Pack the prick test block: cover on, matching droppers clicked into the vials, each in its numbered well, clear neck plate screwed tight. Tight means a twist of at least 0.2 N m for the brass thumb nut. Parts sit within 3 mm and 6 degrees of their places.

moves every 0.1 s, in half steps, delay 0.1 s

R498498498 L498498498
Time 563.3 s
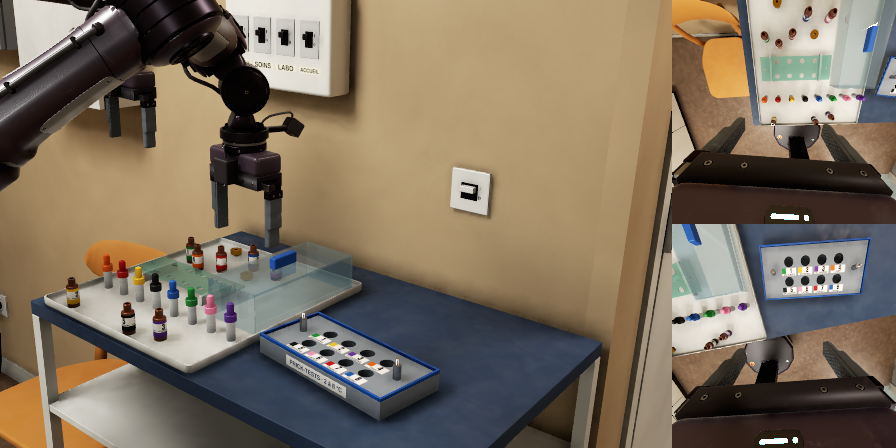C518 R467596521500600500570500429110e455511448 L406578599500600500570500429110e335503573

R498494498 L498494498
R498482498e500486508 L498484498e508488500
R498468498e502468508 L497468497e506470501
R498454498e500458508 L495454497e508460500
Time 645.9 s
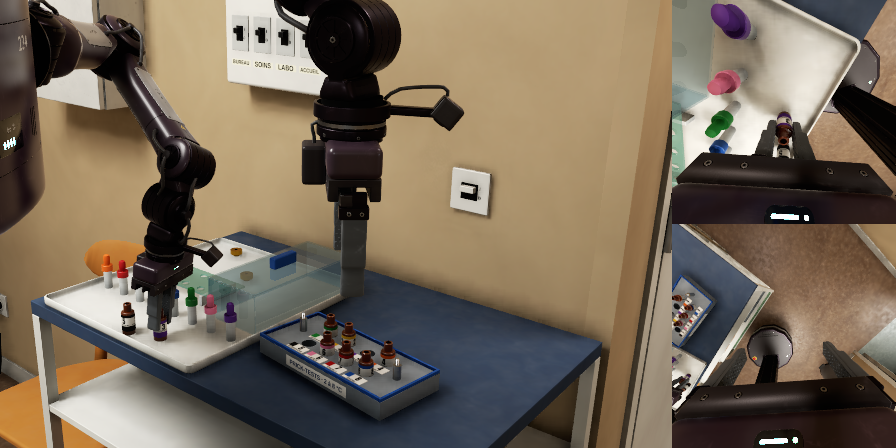C518 R503569422500600500505500400110e446483376 L426647551487599505461500408022e400535597

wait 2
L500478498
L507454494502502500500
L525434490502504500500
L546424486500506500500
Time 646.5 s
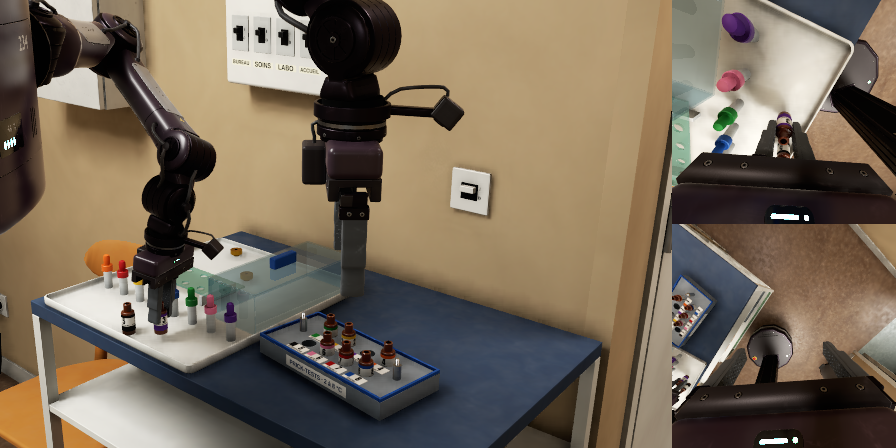C518 R503569423500600500505500400110e446483376 L427641550487599506459500409022e399534597

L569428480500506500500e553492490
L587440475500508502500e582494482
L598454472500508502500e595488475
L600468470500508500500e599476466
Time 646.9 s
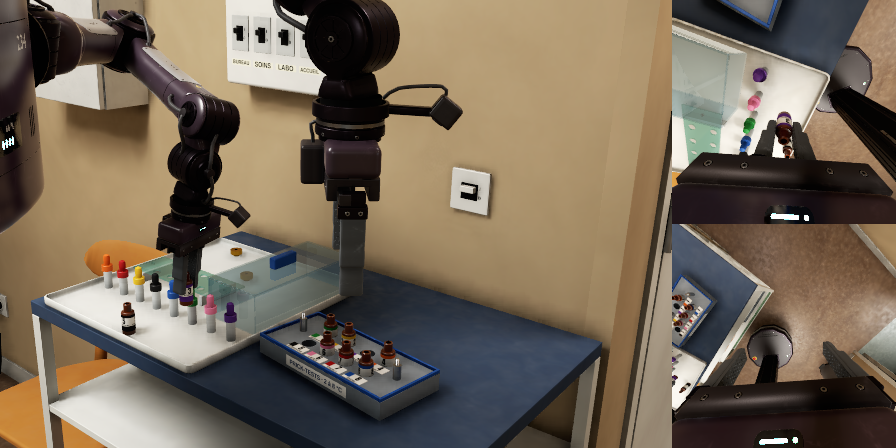C518 R503569422500600500505500400110e446483376 L447626545487599506454499411019e413531594

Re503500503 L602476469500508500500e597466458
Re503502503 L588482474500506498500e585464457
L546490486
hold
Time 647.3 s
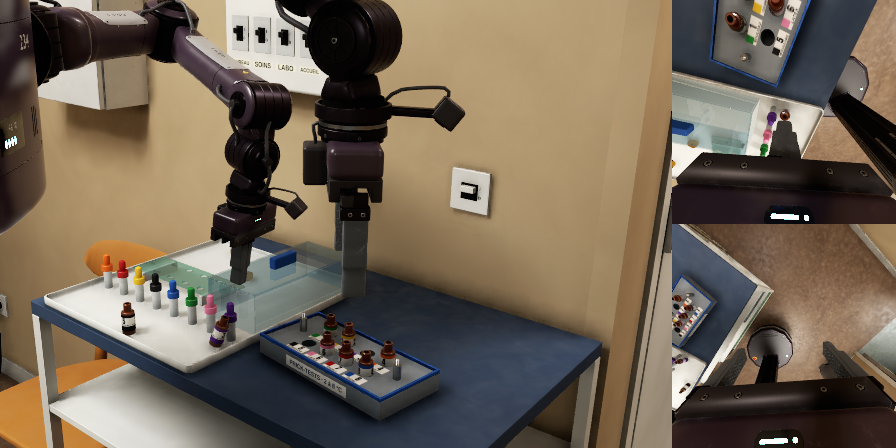C518 R504570422500600500505500400110e445483376 L465622540488599507450500413000e429525586

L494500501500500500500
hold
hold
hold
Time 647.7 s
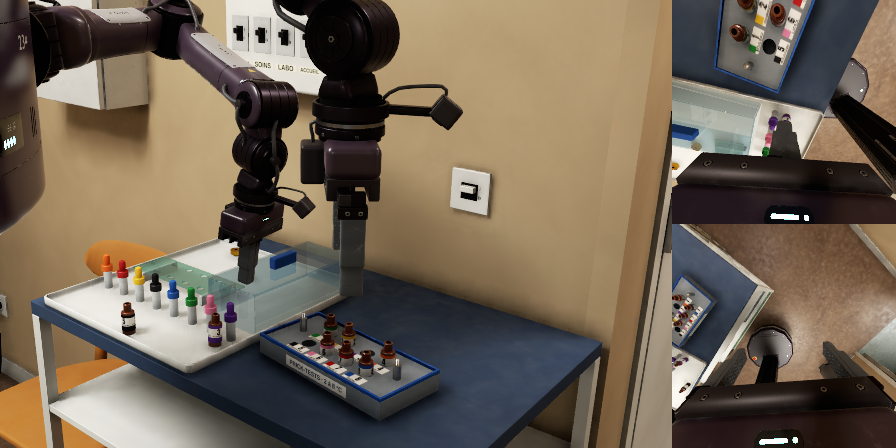C518 R503569422500600500505500400110e445483376 L464622540488599506450499413000e429525586

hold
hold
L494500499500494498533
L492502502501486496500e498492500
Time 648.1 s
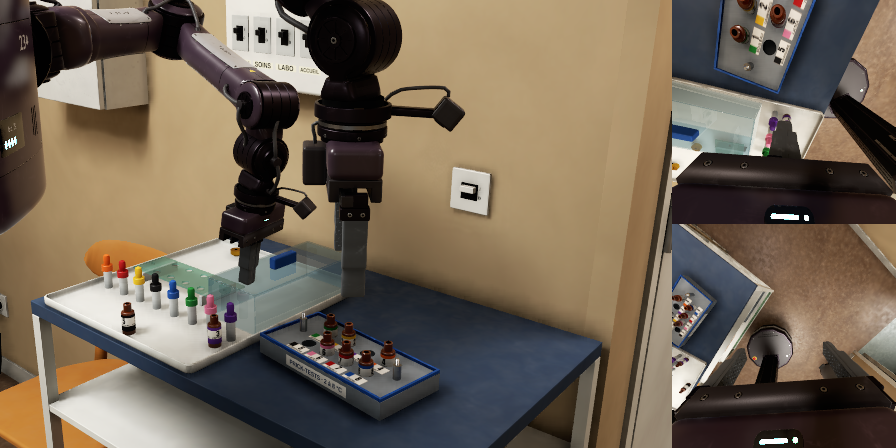C518 R503570422500600500505500400110e445483376 L465622540488599506451499413000e428525587

L487506505501478496500e495488503
L481512506501472494500
L475518508500468492500
L472518510500466492500
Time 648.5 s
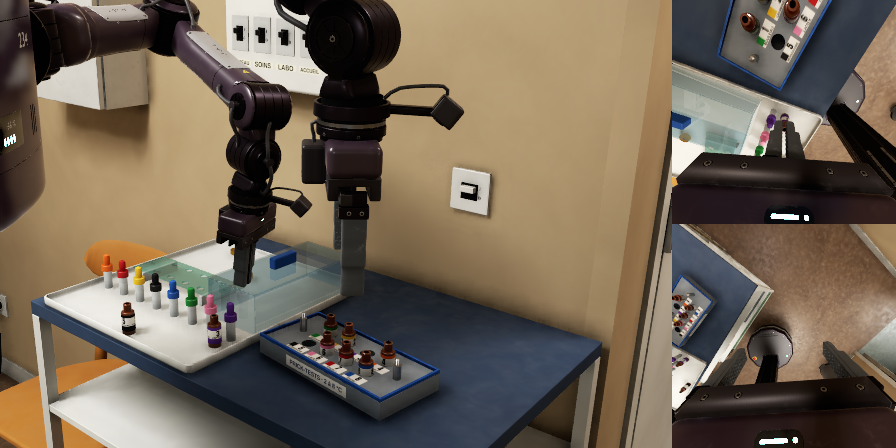C518 R503570422500600500505500400110e446483376 L462625541491599505468502405019e424525589

L470518511499466494500
L470520511499466494500
L472522510498466492500
R498498498 L474522510498466492500
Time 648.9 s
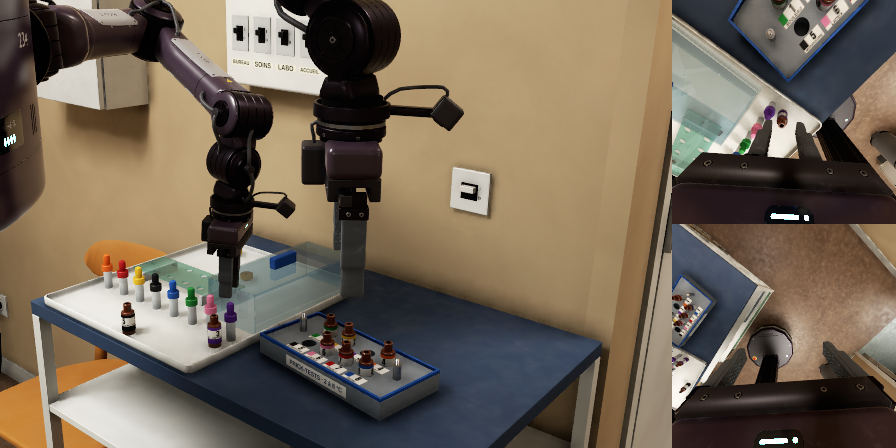C518 R503569422500600500505500400110e446483376 L456629544495600503494502400033e415528593

L477520507499470494500
L481516506499474494500
L486512503499482496500
L492508502500488498500
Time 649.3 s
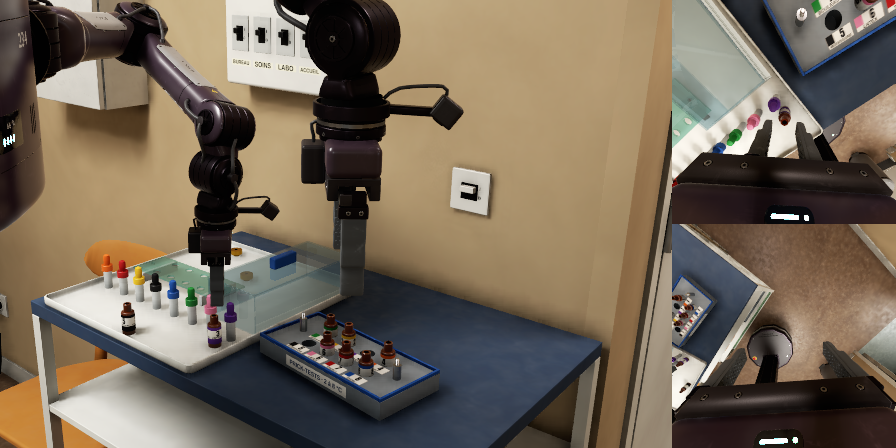C518 R503569422500600500505500400110e446483376 L451634546499600501517501401033e409529595

L494504501500492498500
L496502499500494498500
hold
L498500498500498500500
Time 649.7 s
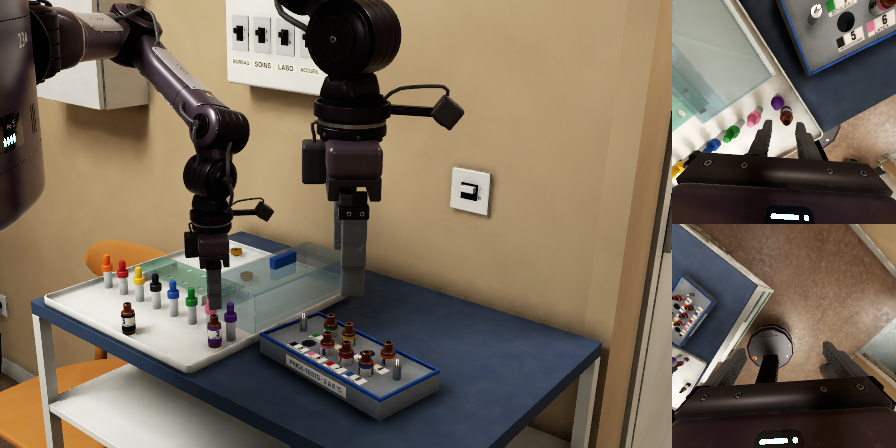C518 R503569422500600500505500400110e446483376 L450635546500600500521500402033e408530595

hold
hold
hold
L499510496
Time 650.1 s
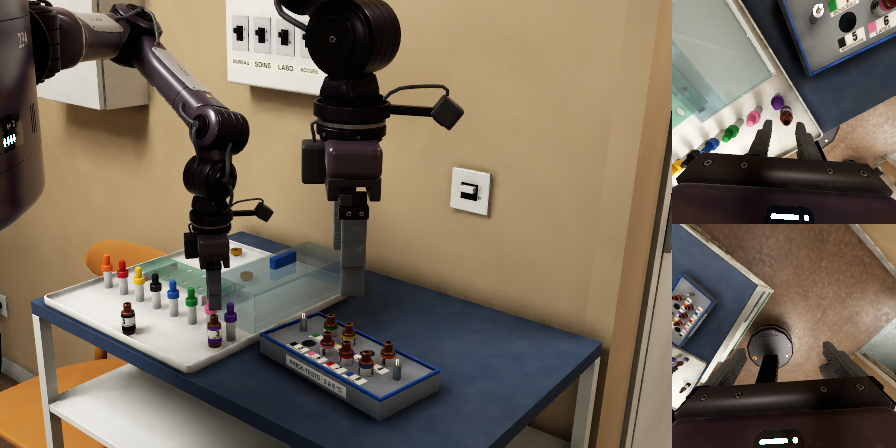C518 R503569422500600500505500400110e446483376 L450635546500600500522500402033e408530595

L498524492
L496534493
L497536495
L497534497
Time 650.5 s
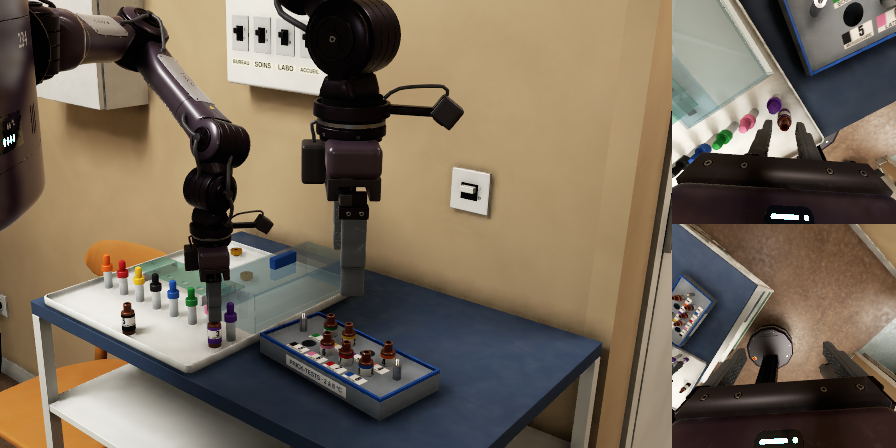C518 R503569422500600500505500400110e446483376 L450642545500600500522500402033e412532594

L498530498
L498520498
L498512498
L498504498
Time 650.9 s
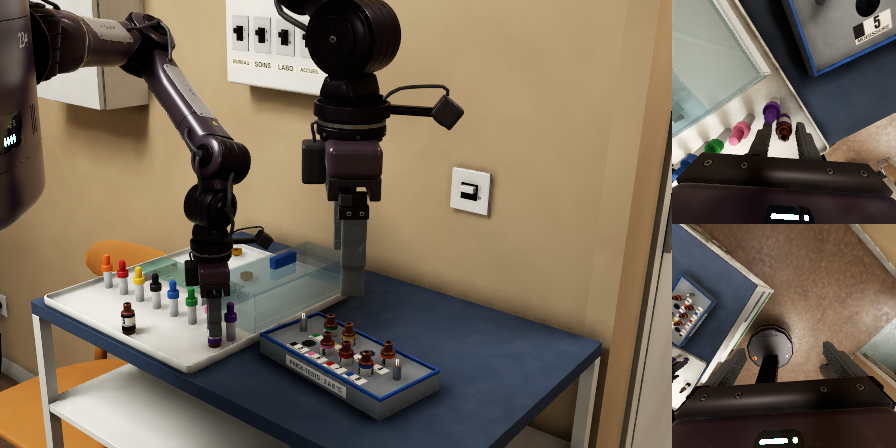C518 R503569422500600500505500400110e446483376 L450647545500600500522500402033e414534593

hold
hold
L498498498500500500467
hold
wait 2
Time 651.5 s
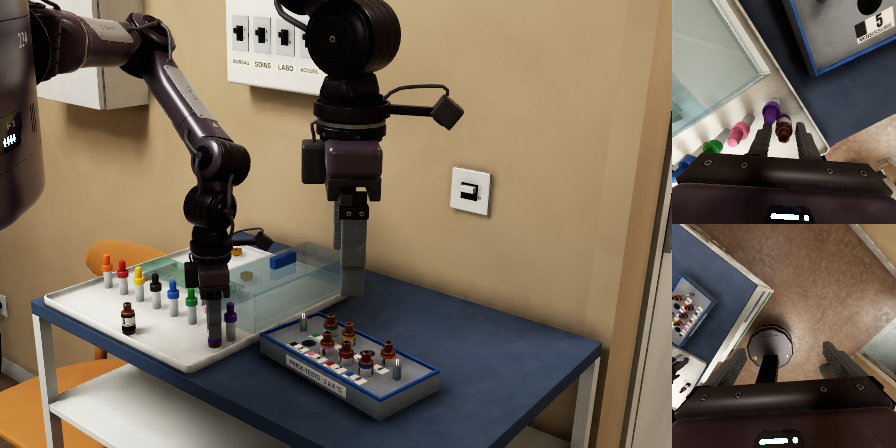C518 R503569422500600500505500400110e446483376 L450647545500600500522500402033e414534593

hold
hold
hold
hold
L498480498
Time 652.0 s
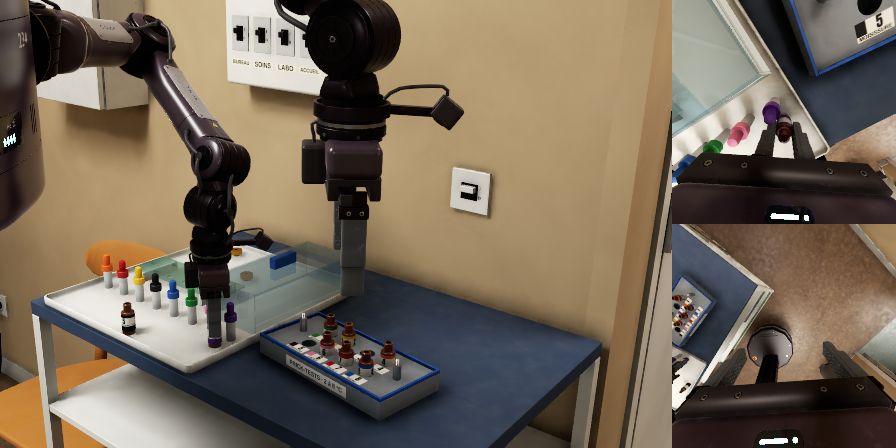C518 R503569422500600500505500400110e446483376 L450647545500600500522500402022e414534593

L498458498
L500440498500502500500
L505434497500506500500
L527438492500516500500
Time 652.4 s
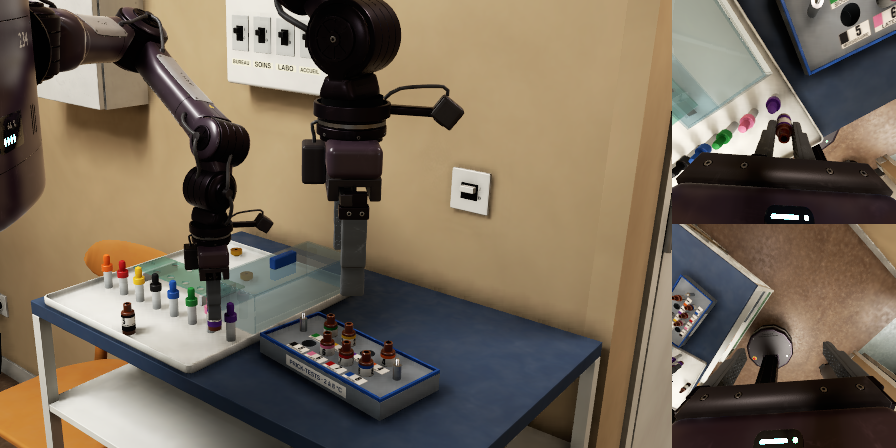C518 R503569422500600500505500400110e446483376 L451636545500600500520500402022e409531595

L551446482500526500500
L579456476500532500500e572478476
L594466473500536500500
L600476470502536500500
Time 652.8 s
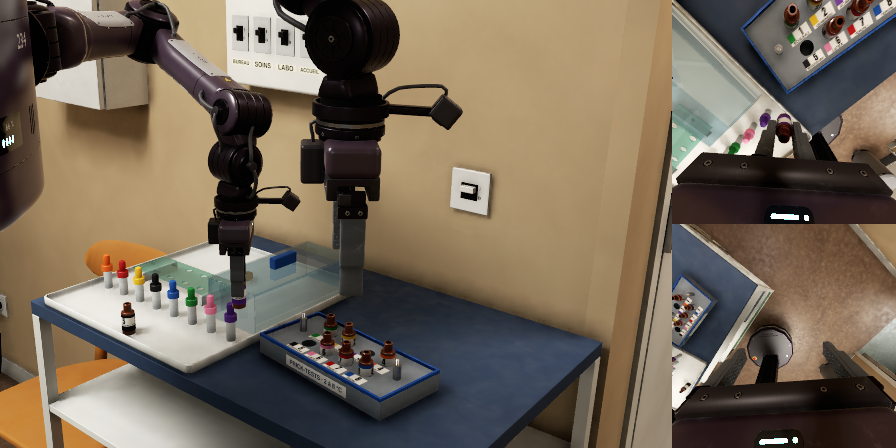C518 R503569422500600500505500400110e446483376 L467626541500600499496499400022e421527590

L599484468502534500500
L600490470500534500500
L600496470500534498500e578496436
L600506470500534498500e575496432
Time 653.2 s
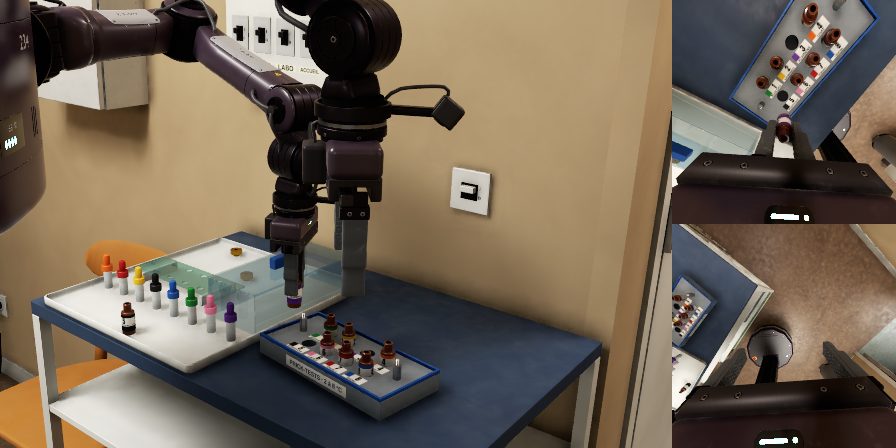C518 R503569422500600500505500400110e445483376 L490624534500600500470500405022e439525579

L598512472500536498500e571502423
L588522474500534498500
L573530478502530498500
L548530485502522498500
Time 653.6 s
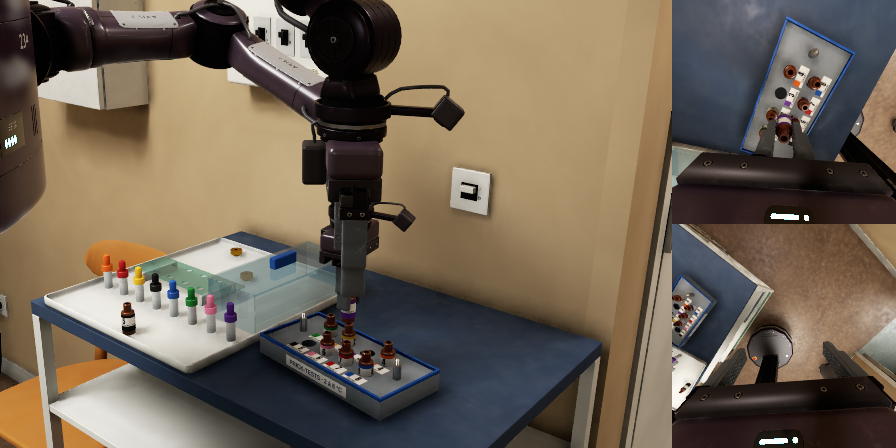C518 R503570422500600500505500400110e445483376 L512630528500600500445500416022e452527563

L525528492500516498500
L510522500500510498500
L502516502500506500500
L500510500
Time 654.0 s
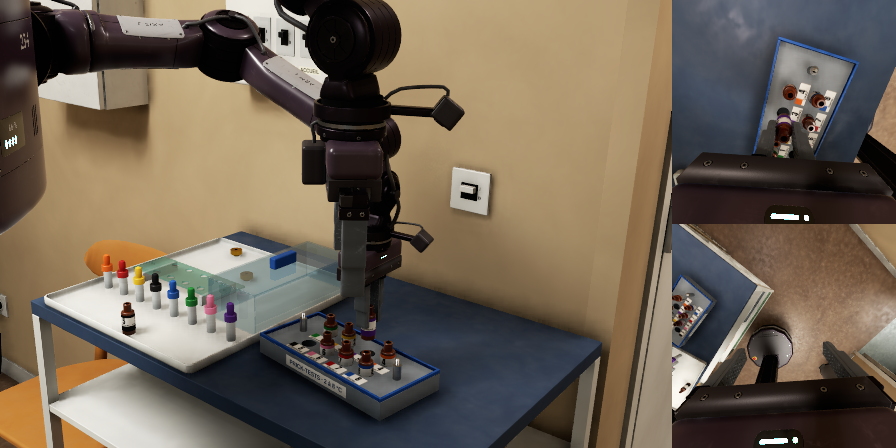C518 R503569422500600500505500400110e445483376 L515635528500600500439500421022e455530558

L498506498
hold
L496500501
hold
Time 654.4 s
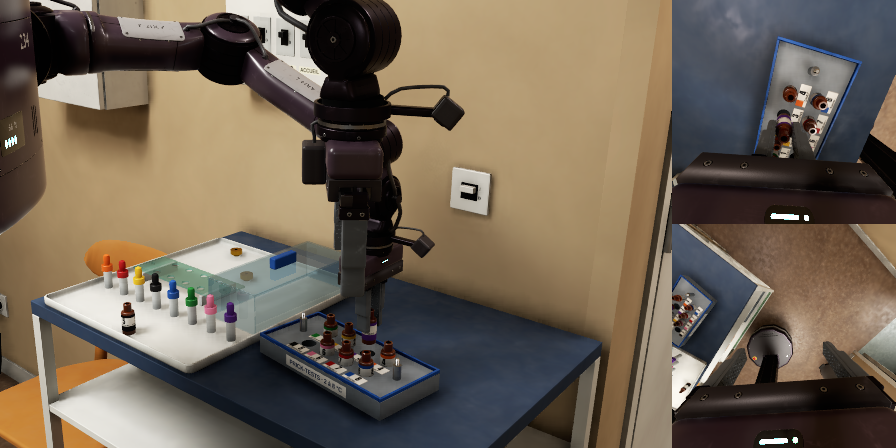C518 R503569422500600500505500400110e445483376 L515636527500600500439500421022e455531558

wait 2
L498498500
L498506500
L496518501500502500500
L496526501
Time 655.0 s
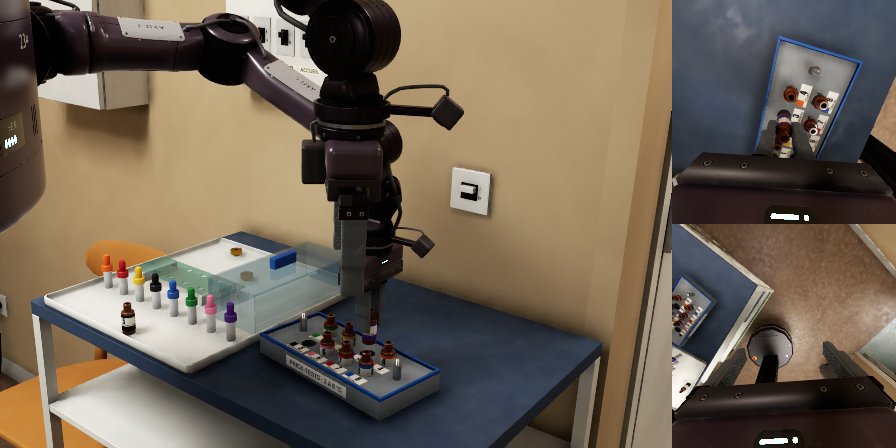C518 R503569422500600500505500400110e445483376 L515637528500600500439500421022e456532557

L498524500
L496522501
L496522499
L498520498
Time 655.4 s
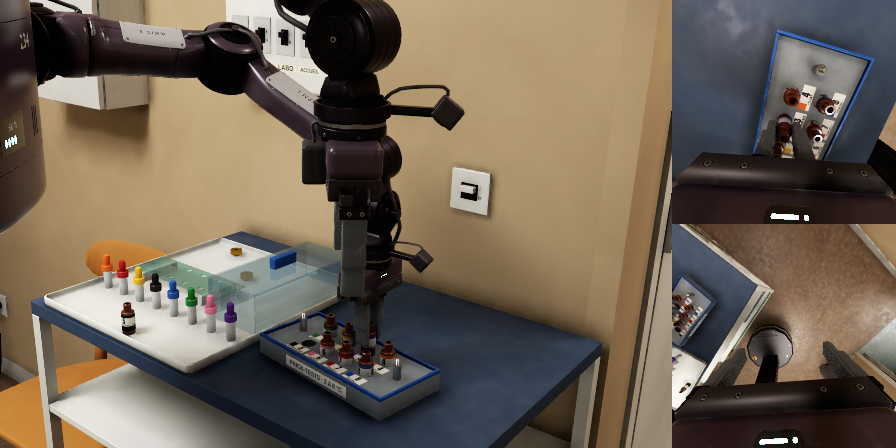C518 R503569422500600500505500400110e445483376 L514643528500600500439500421022e456535556

L498514500
L498508500
hold
hold
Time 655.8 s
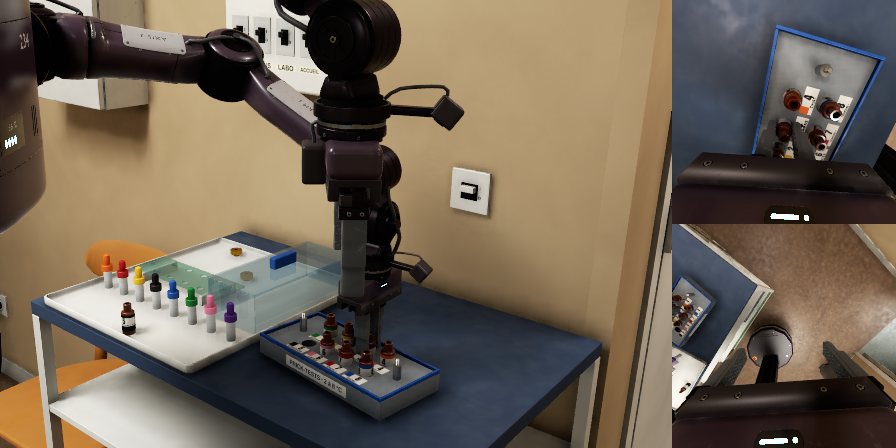C518 R503569422500600500505500400110e445483376 L515646528500600500439500421022e456537555

hold
hold
L496498501500500500511
hold
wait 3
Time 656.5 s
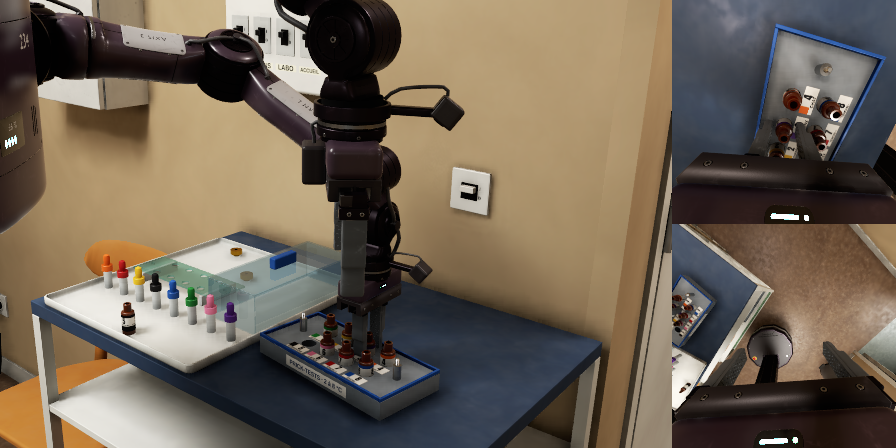C518 R503569422500600500505500400110e445483376 L515646528500600500439500421033e456537555

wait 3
L498480498
L496460499
L490448502500502498500e495464515
L477448507497504497500
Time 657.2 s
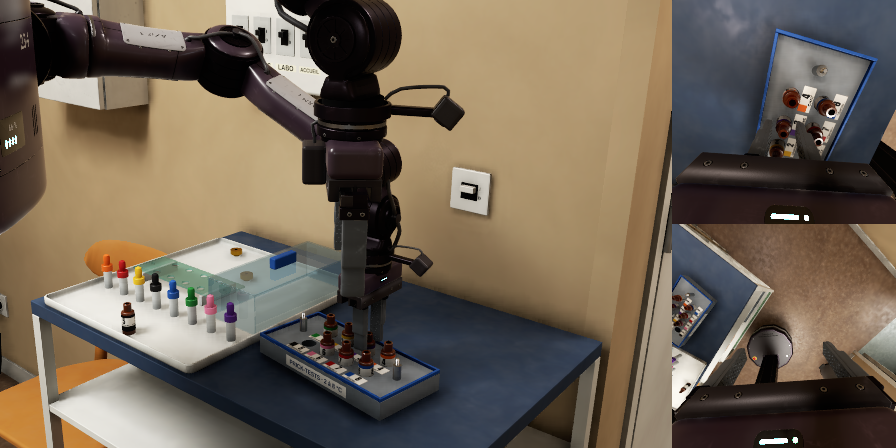C518 R503569422500600500505500400110e445483376 L514639528501600500438500421033e455532558

L450454513493506495500
L423464521493508495500
L406472527493508495500
L400480529493508495500
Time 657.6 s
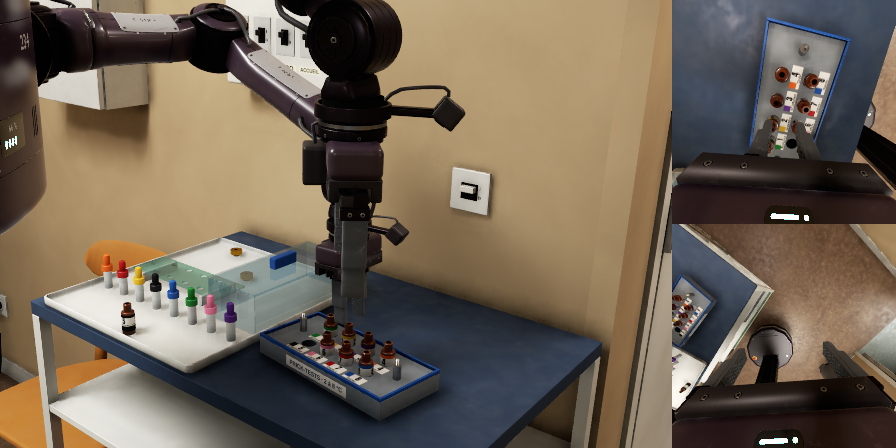C518 R503569422500600500505500400110e445483376 L502631531504600496435499424033e443526575

L397486527493508495500
L399490525493508495500e414494562
L397494527493508495500e406500556
L399494527493506495500e398506549
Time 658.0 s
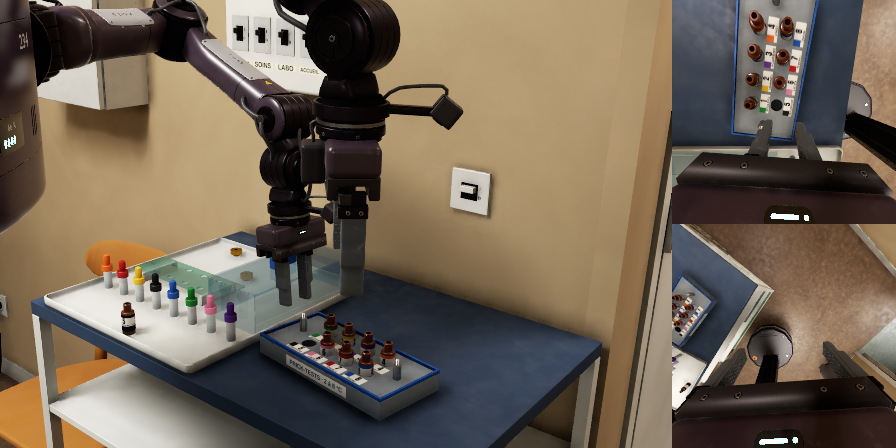C518 R503569422500600500505500400110e445483376 L477628538508599489430498429033e422526590

L397496527493506495500
L397496527495508495500
L395500525495508495500
L397502525495508495500
